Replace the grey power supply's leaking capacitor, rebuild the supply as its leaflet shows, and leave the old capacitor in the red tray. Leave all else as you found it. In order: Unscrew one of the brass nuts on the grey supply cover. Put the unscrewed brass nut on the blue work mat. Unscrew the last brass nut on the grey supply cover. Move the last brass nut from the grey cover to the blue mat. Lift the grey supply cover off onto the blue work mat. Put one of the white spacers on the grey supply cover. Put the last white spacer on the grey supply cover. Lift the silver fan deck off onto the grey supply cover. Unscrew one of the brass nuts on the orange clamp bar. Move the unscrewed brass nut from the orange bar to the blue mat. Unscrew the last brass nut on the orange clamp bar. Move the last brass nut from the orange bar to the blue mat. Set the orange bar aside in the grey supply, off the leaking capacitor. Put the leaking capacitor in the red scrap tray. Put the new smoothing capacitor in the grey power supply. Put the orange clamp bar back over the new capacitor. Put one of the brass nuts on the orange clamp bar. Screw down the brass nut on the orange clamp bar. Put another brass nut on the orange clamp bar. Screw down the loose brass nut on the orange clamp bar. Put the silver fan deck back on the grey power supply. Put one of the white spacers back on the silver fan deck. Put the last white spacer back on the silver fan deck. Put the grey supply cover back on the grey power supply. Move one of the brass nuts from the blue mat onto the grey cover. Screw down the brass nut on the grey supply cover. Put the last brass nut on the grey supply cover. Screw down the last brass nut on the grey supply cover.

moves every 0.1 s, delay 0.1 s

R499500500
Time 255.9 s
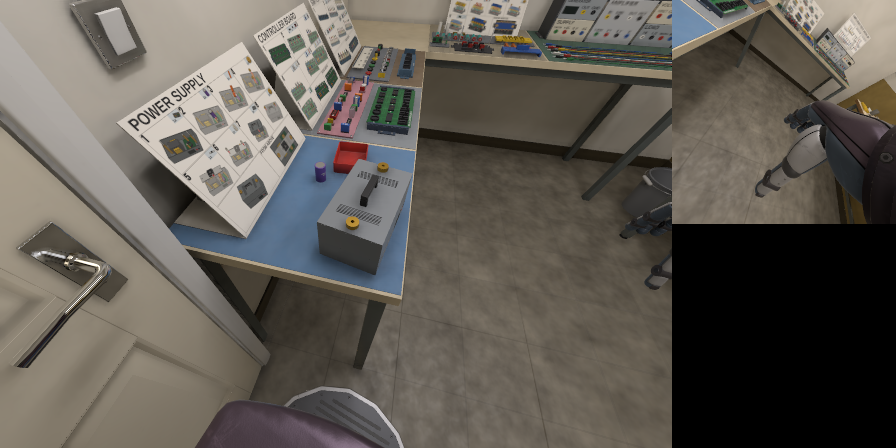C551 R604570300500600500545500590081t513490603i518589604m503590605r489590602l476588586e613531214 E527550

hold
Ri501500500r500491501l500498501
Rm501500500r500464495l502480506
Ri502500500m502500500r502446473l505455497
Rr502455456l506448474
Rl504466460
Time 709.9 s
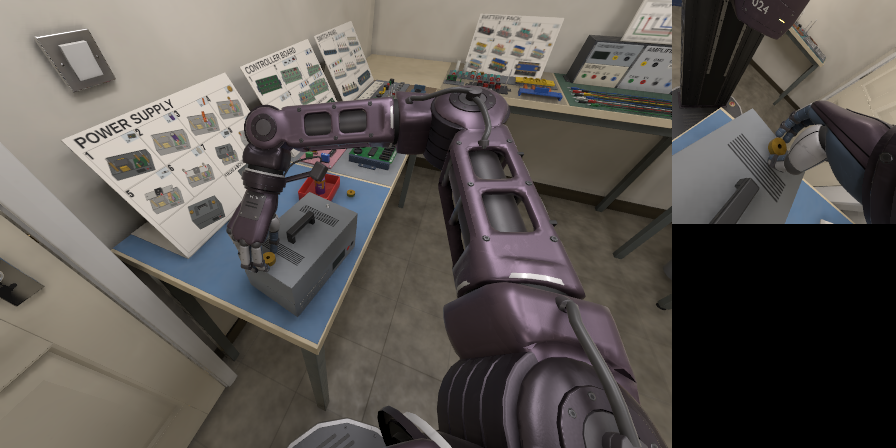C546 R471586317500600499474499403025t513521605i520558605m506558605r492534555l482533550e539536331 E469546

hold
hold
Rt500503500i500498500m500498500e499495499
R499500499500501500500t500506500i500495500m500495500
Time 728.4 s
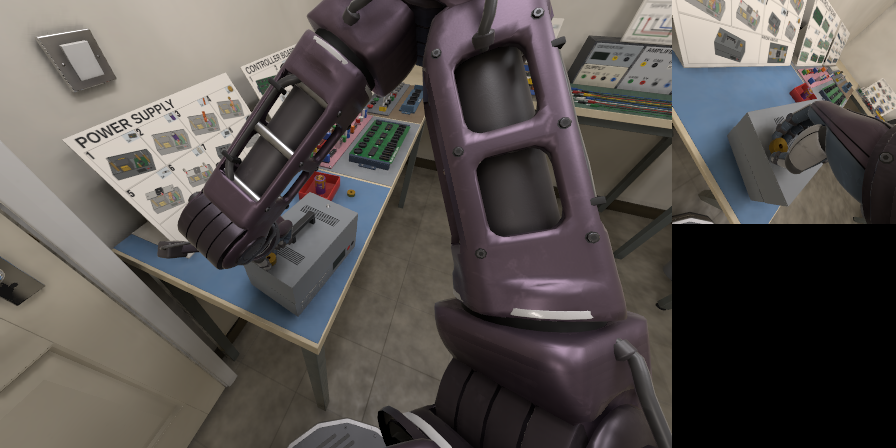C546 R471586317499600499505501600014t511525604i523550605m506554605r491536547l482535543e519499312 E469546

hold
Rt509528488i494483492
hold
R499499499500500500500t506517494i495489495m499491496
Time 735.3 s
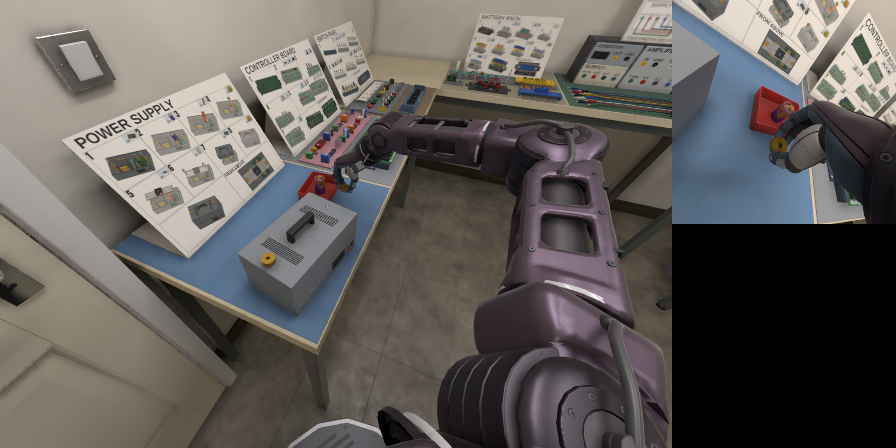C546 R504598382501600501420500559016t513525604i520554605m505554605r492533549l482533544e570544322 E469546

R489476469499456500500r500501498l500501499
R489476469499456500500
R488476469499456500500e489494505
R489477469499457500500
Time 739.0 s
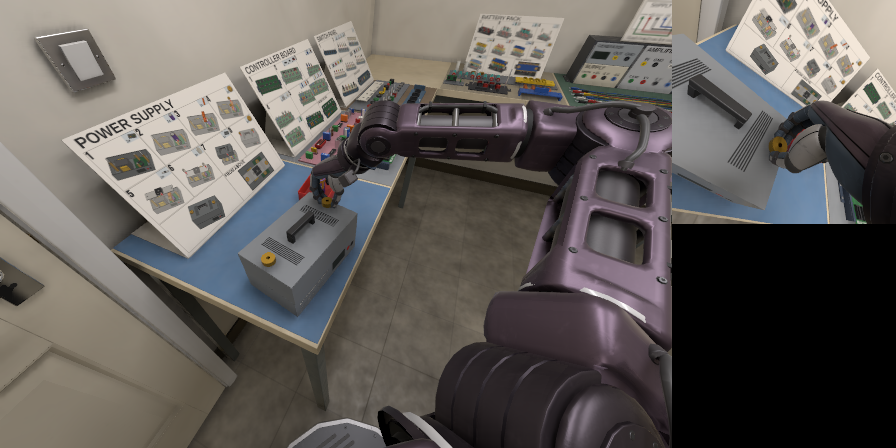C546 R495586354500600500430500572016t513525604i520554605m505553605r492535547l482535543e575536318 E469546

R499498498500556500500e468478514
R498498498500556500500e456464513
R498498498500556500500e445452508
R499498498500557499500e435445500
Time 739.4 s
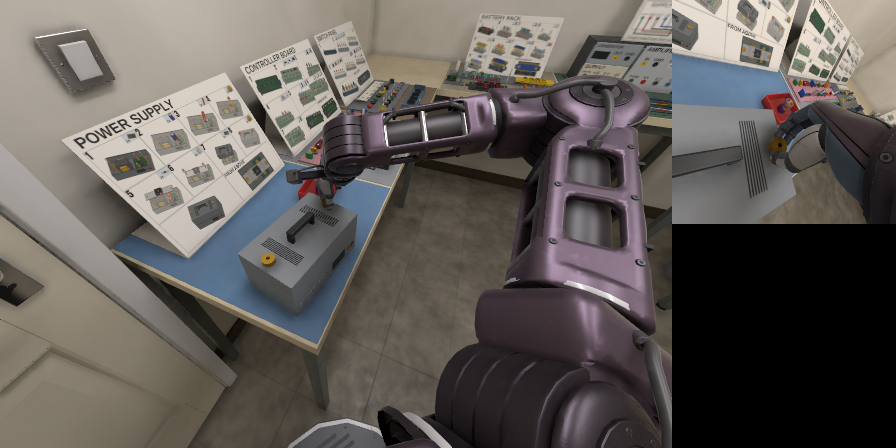C546 R495585353499600499497501600016t513525604i520554605m505554605r492535547l482535543e559524323 E469546

R499497499500545499500e445455495
R500497499501525499500
R500497499500509500500
hold
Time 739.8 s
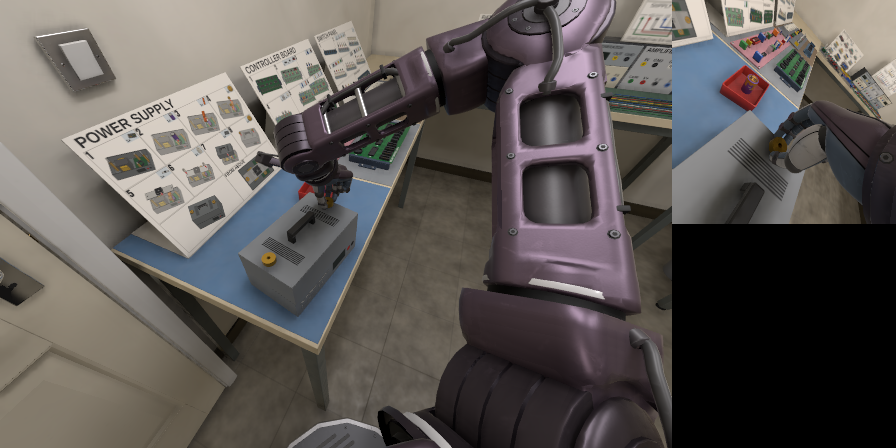C546 R495585353500600500545500589016t513525604i520554605m505554605r492535547l482535543e546513321 E469546

hold
R499498499500498500500t502513496i498493498m500494498r500501500e499496498
R499499500500492500500t501505499i499498499m500498499e502495496
R499499500500474500500t500499500i500501500m500501500r500499500
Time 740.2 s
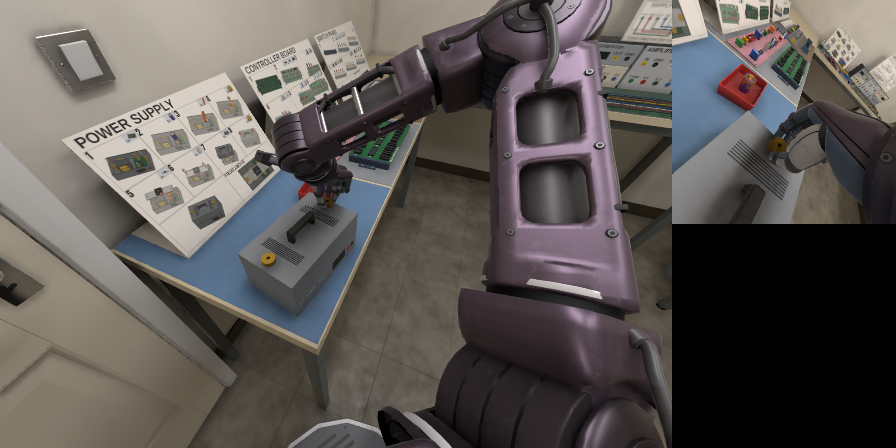C546 R495585353500600500545500589017t513525604i520554605m505553605r492536547l482535543e545512321 E469546

R499499499500456500500t500497500i501503500m500503500r500499500
R499499498500444500500t500497500i501504500m500503500e561537498
R499499498500441500500e565555498
R501500500501441501500i500501500e558561494
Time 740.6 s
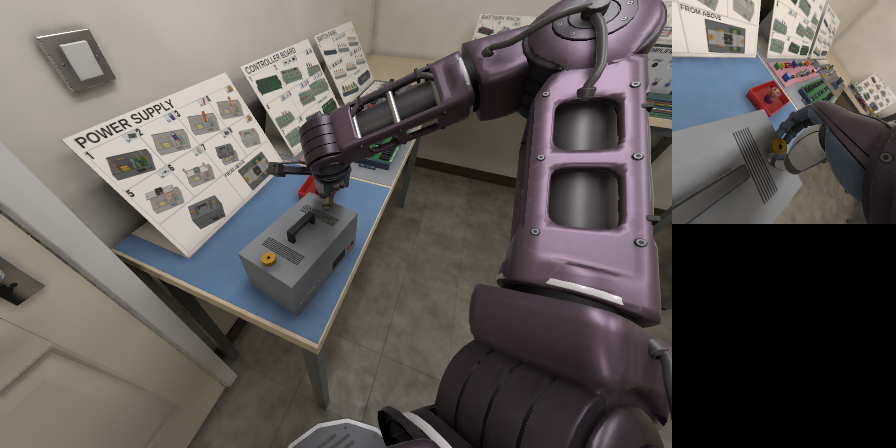C546 R495585354500600499486501599023t513521605i521557605m505557605r492535547l482535543e565523320 E469546

R501500500501442501500e542547490
R500500499501445500500r500500503l500499502
R499499499500447500500t499500500m500501500r500499503
R500499500500448500500i499500500r500499506l501498504
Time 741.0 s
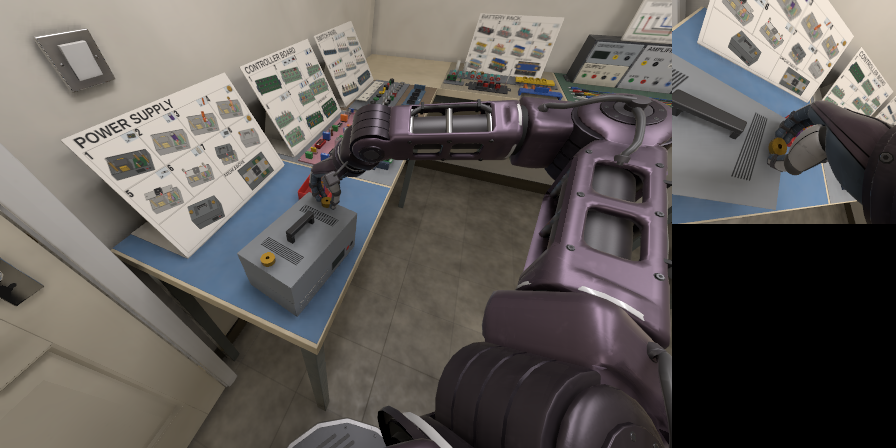C546 R495585353501600500427501568024t513521605i521558605m505557605r492535548l482535543e576535317 E469546

R500500500500448501500l500500503
R500500500500447501500l500500503
R499500499500444500500r500500502l500500502
R498499498500447501500r500500502l501499503
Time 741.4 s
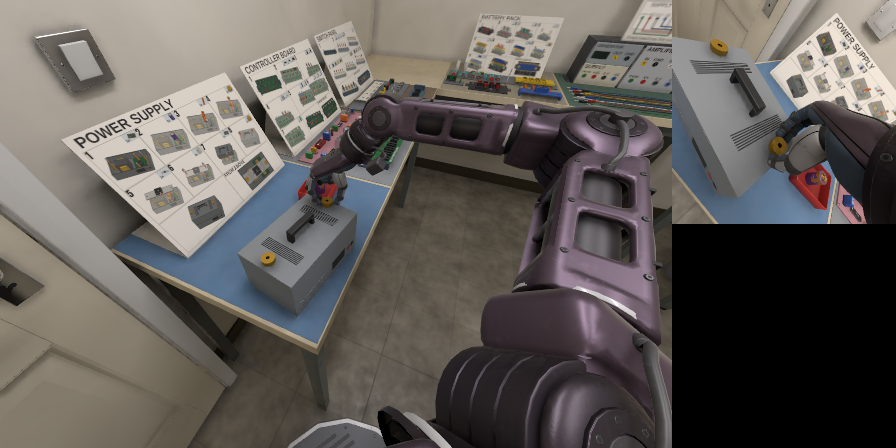C546 R495585354501600500400501496025t512520605i520558605m505558605r492534553l482534548e571539321 E469546

R498499498500457501500
R499500499501467500500l500500501
R499500499501472500500e476495510
R499500498500475500500e476481506
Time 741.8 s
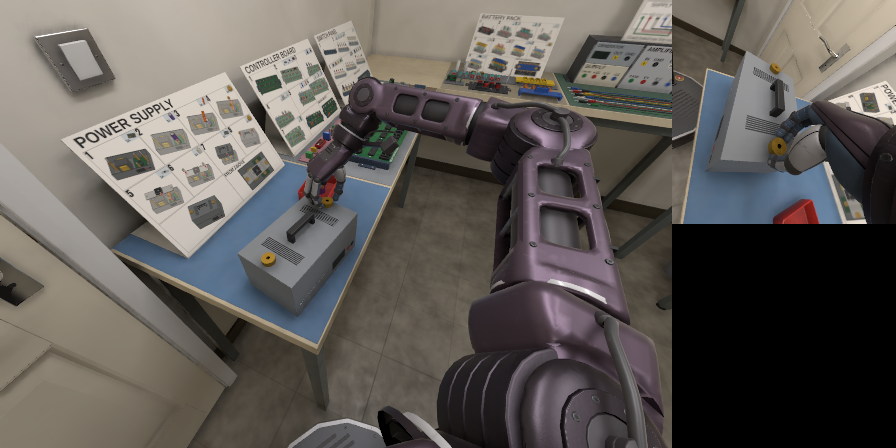C546 R495585354500600500418500443025t512520605i520558605m505558605r492534555l482533550e561540327 E469546

R499499499500484500500
hold
hold
hold
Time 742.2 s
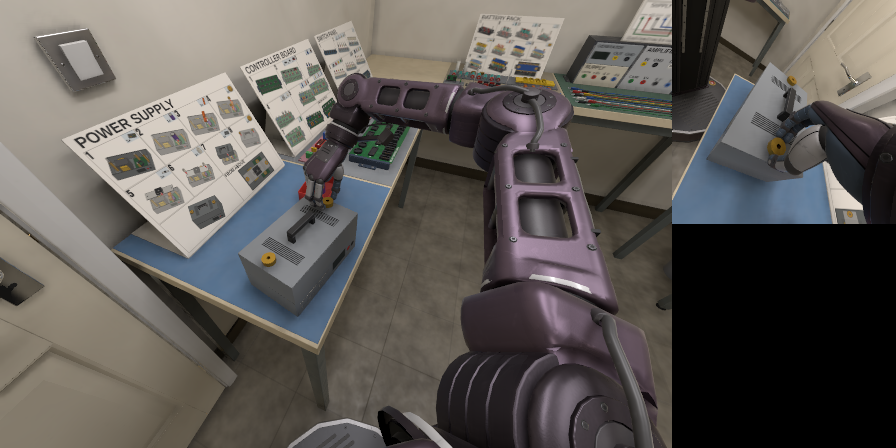C546 R495585354500600500430499428025t512520605i520558605m505558605r492534555l482533550e556536328 E469546

hold
Rt500506500i500496500m500495500
R500500498500501500500
R500500499500502500500i500496500m500495500
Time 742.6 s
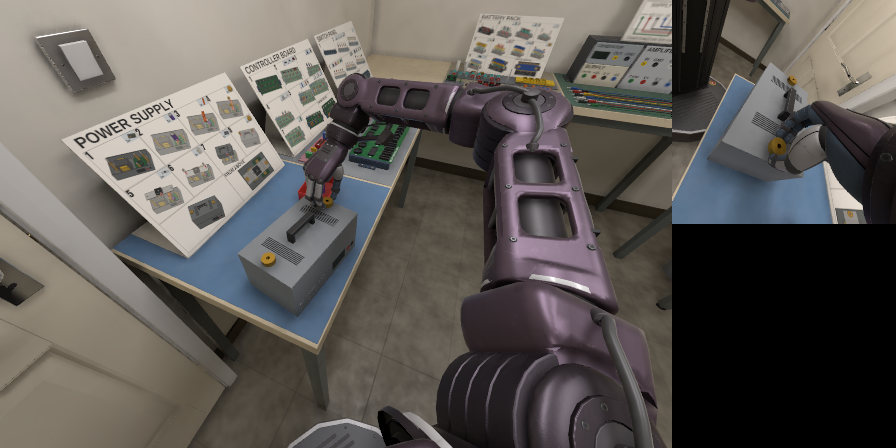C546 R495585354500600500430499429020t512523605i520555605m505555605r492534555l482533550e557536327 E469546

Rt500500499i500495500
R500499499501502500500t501506498i500498499m500498499
R500499498501504500500t501512497i499496499m500495498r500500498l501500498
R500500499500513500500t502517495i499495498m500494497
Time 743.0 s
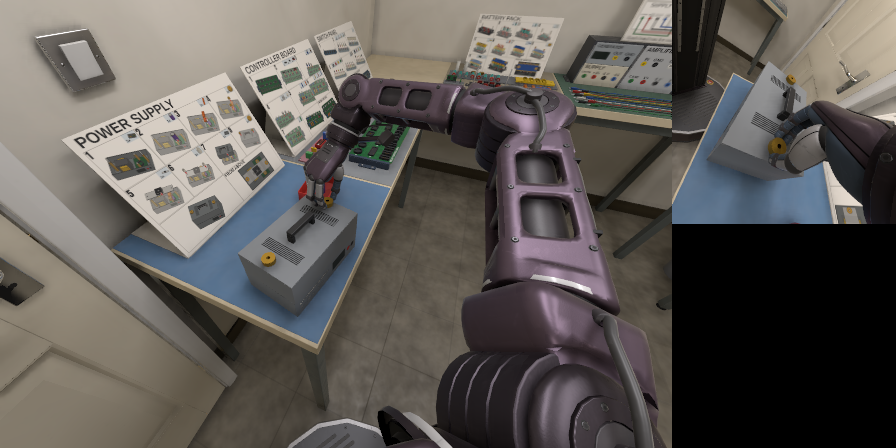C546 R495585354500600500428500431018t512524604i520554605m505554605r492534555l482533550e558536327 E469546

R500499499500525500500i499494498r500500497e519496492
R500499498500539499500m499493497l500500498
R499499498500548500500t502514496i499493498r500500498l500500498e536501482
R499499498500553500500r500500498
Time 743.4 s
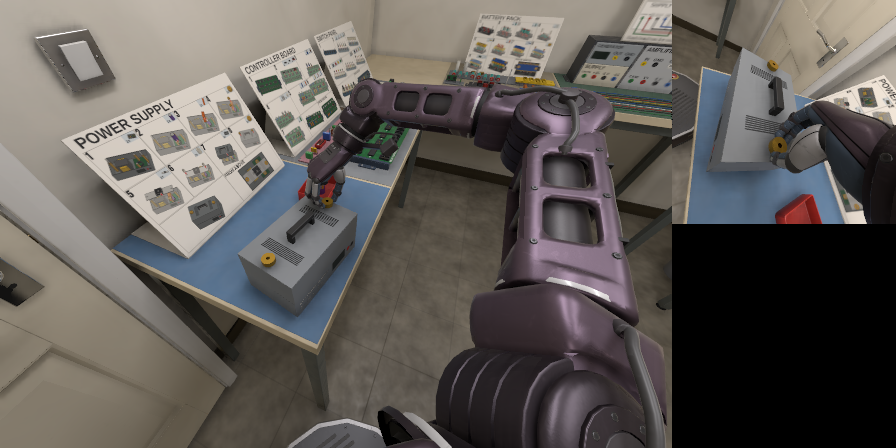C546 R495585354501600500404501472017t512525604i520554605m505554605r492534552l482533547e568535322 E469546

R499499499500554500500r500500498l500500498e529504483
R499499499500552501500
R499499499500551501500t503514496r500500498l500500498
R499499499500550500500e505501497
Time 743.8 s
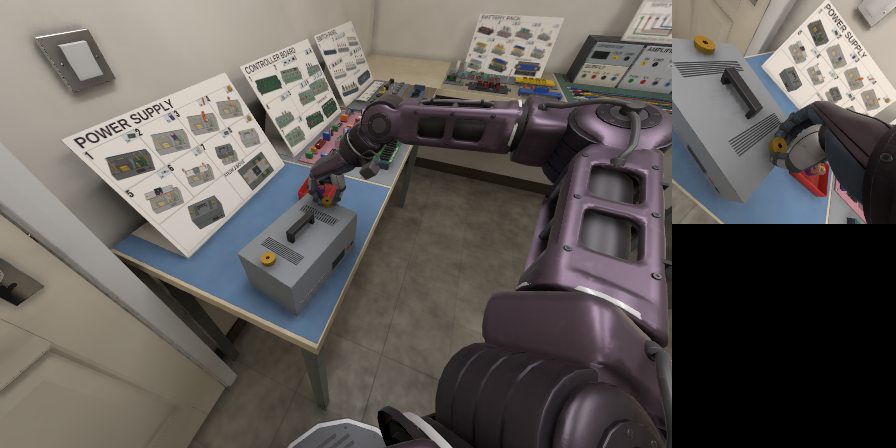C546 R495585354500600500409500541017t512525604i520554605m505554605r492533550l482533545e576535317 E469546

R499499499500551500500
R499499499500554500500r499501499l500501499
R498499499500555500500
R498499500500555500500e465480515
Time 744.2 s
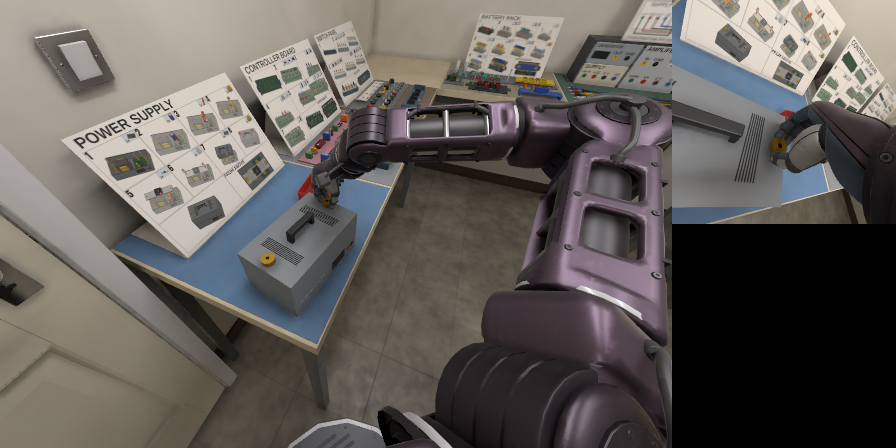C546 R495585353500600499449501586016t512525604i520554605m505554605r492534549l482534544e574534318 E469546

R498499500500556500500e454468513
R498499499500556499500r500501499l500501499e443454507
R499499500500555498500e436448499
R500498500501541498500e449460495
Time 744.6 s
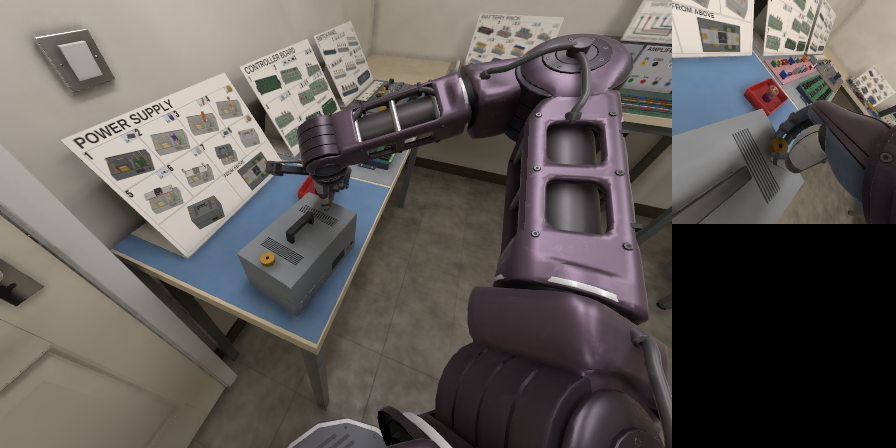C546 R494585353499600499529501596016t511525604i520554605m505554605r491535548l482535543e551517322 E469546

R500498500501521499500
hold
hold
hold
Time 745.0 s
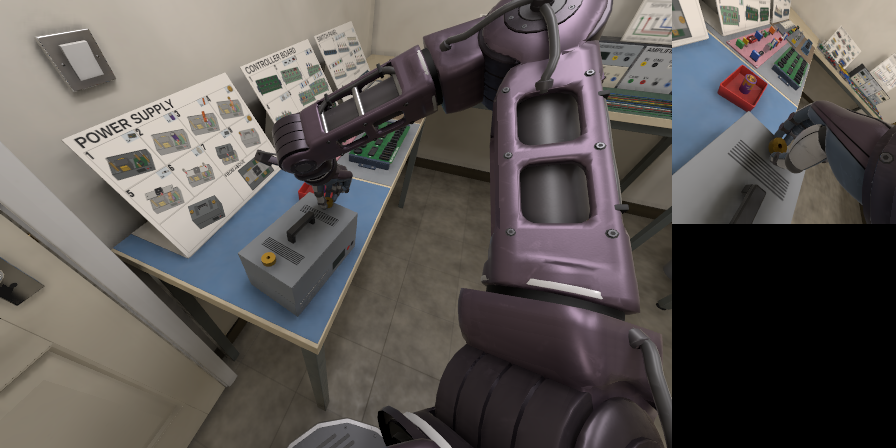C546 R495585354499600500546500589017t512525604i520554605m505554605r491535547l482535543e545513322 E469546

R499499500500498499500t503510498i499496499m500496499r500501500e499496498
R499499499500493499500t501502500i500499500m500499500r500501500e503495497
R499499499500475500500t500499500i500502500m500502500r500499500
R499500499499456500500t500497500i500504500m500504500r500499500
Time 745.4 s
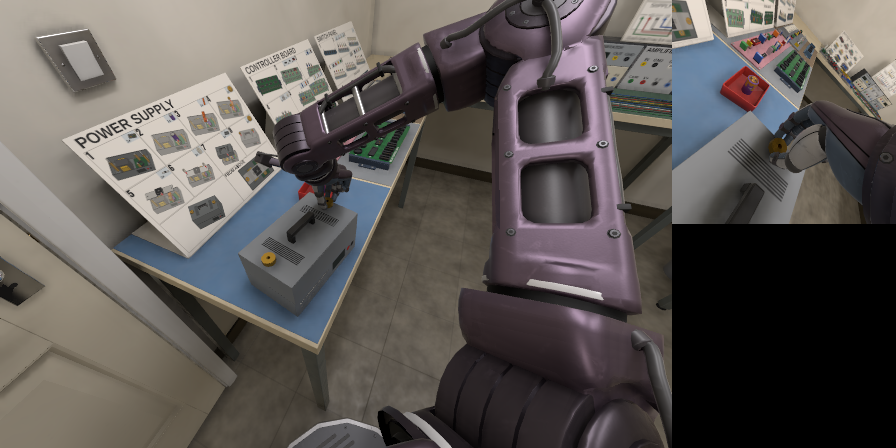C546 R495585354500600500534500594019t512523605i520555605m504555605r492536547l482535543e548512321 E469546

R499500499500443500500e562537497
R500500498500441500500i500501500e564554497
R501500499501441500500t500498500r500500501l500500501e557560494
R501499500501442500500t500499500i500499500r500500503
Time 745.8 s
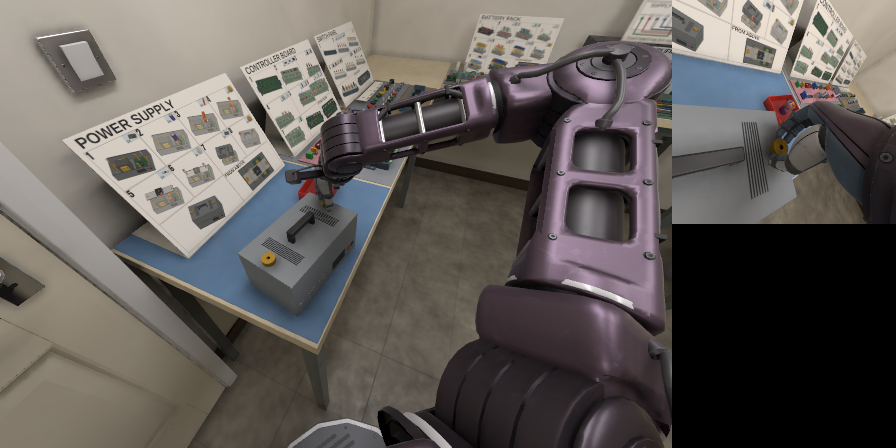C546 R494586353501600499457501590024t512521605i520557605m505558605r492535547l482535543e570529319 E469546

R501499500500445501500i500501500r500499503l500498504
R499499500500447501500t501500500m501500500r500499506l500499503
R500500500500448501500l501498505e504516501
R500500500501449500500l500500503
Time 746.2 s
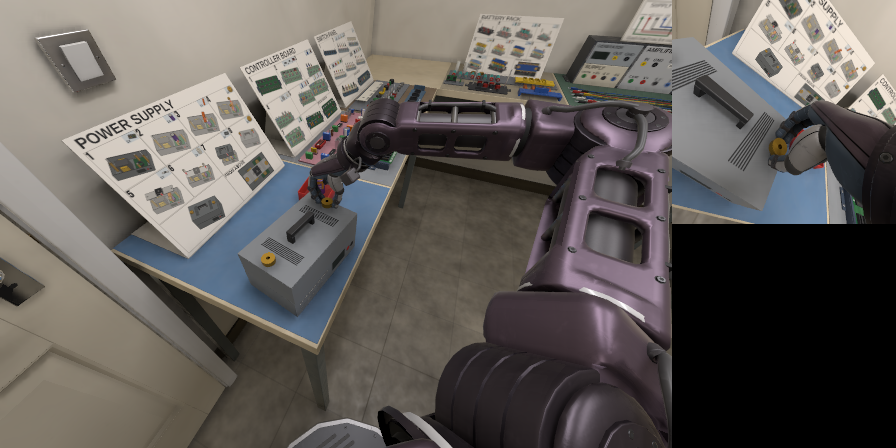C546 R495585354500600500408501539025t512520605i520558605m505558605r492533553l482534547e576537318 E469546

R500500499500447500500r500500502l500500501
R499499499500444500500l500500501
R498499498500446501500l501499502
R498499498500457501500l501500501e472501515
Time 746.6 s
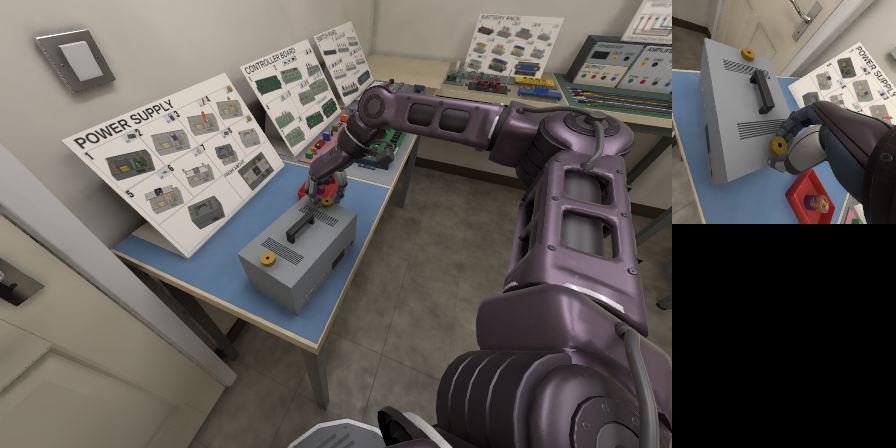C546 R495585354500600500405500468025t513520605i520558605m506558605r492533555l482533549e568540323 E469546

R499500498500467501500l500500501
R499500499501471500500e477496509
R499500499501475500500e476485507
R499499499500484500500
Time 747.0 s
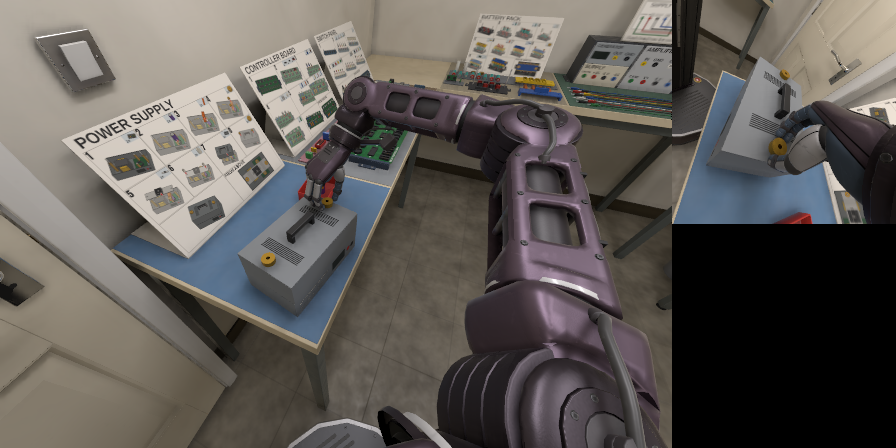C546 R495585354500600500427499432025t513520605i520558605m506558605r492533555l482533550e558538327 E469546

hold
Rl501500500
hold
hold
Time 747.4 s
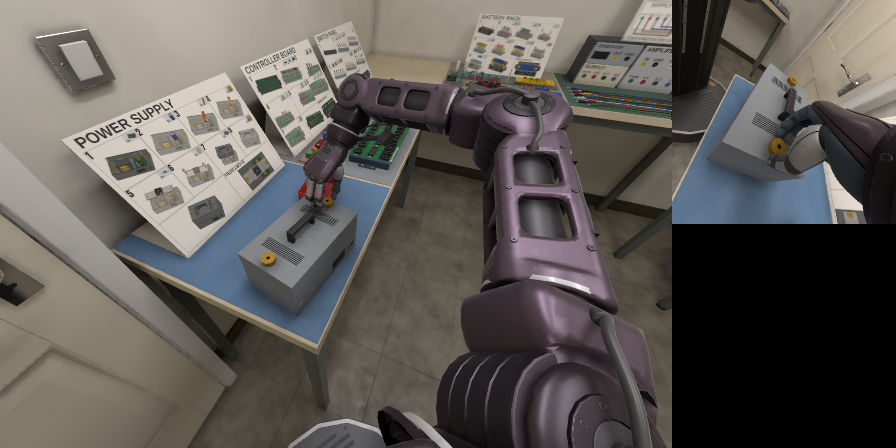C546 R495585354499600499430499428025t513520605i520558605m506558605r492533555l482533550e556536328 E469546

hold
R500500499501501499500t500506500i500496500m500495500
Re500495499
R500499499500502500500t500506500i500496500m500495500
Rt500500499i500495500m500500499
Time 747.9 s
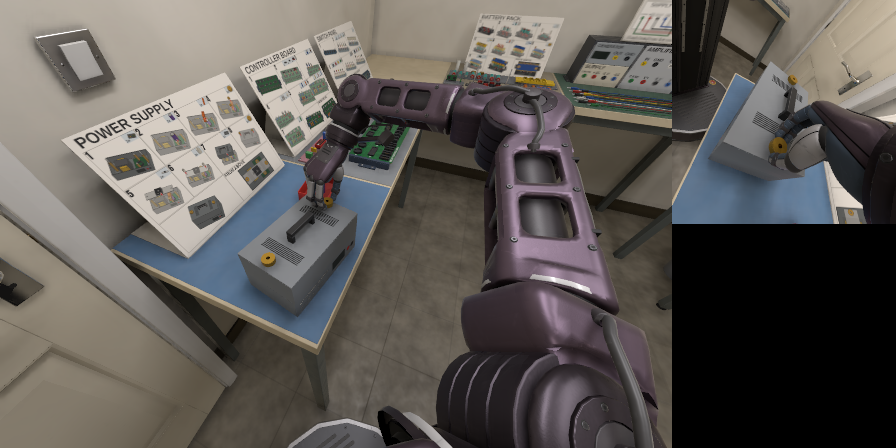C546 R495585354500600500429500429020t512523605i520555605m506555606r492533555l482533550e557535327 E469546

R499500499500502500500t501507498i499498499m500497498
R499500499500503500500t501513497i499496499m499494498r500501498l500500498
R500499499500513500500t501515496i499496498m499493498r500500497
R500499499500525500500t501512497i499496499m500495499
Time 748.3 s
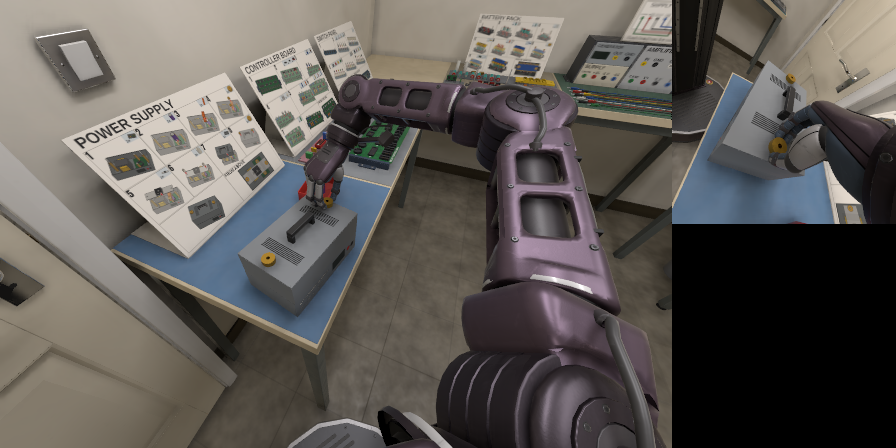C546 R495585354500600499424500435017t513524605i520555605m505554605r492534554l482533548e558535327 E469546

R499499498501539500500r500500498l500500498
R499499498501549500500r500500498
R499499498500553500500r500500498l501500498
R499499498500554500500t502512497i499495499m499494498r500500498l501501498e529503483
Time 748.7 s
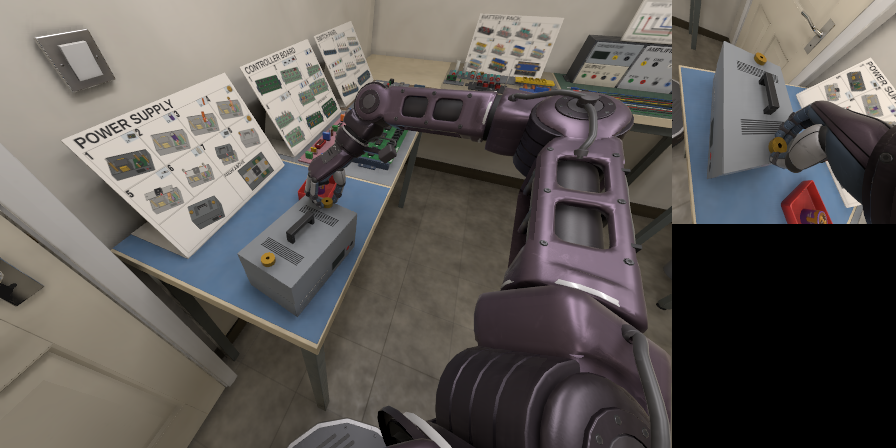C546 R495585354501600501402501481017t512525605i520555605m506554605r492534551l482533547e568535322 E469546

R499499499500552501500t502514496i499494498m499493497r500500498
R499499499500551501500t503515495r500500498l500500498e513501491
R499499499500550501500i499494498r500501498l500500498e503504498
R499499499500552500500
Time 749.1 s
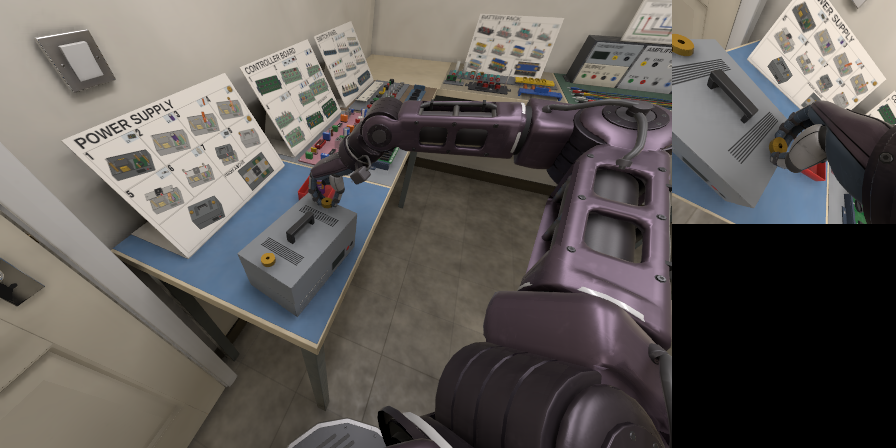C546 R495585353501600500417500555017t511525604i520554605m505554605r492534549l482534544e576536317 E469546

R499499500500554500500
R498499500500555500500
R498499500500555500500t503514496i499493498r499501499l500501499e464476514
R498499500500555500500e453461511
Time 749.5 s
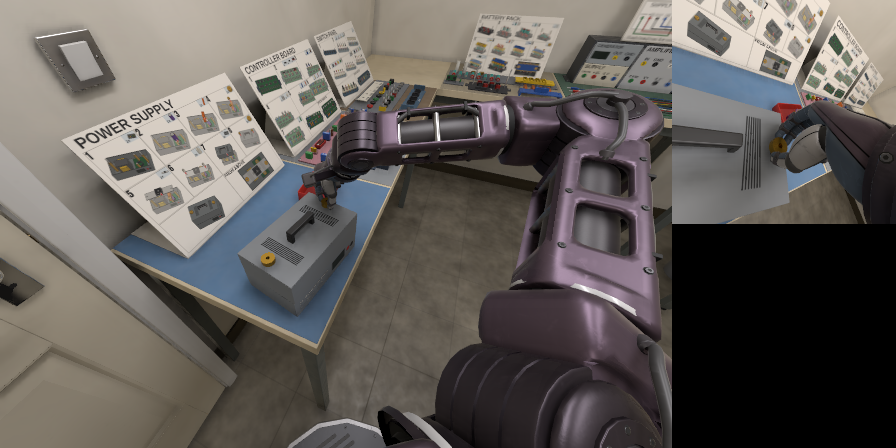C546 R495585353499600499466500594017t511525604i520554605m505554605r492534548l482534543e571533320 E469546

R499499500500556499500e442448505
R499499500500555498500e436449500
R500498500500541498500e450465497
R500498500501521499500
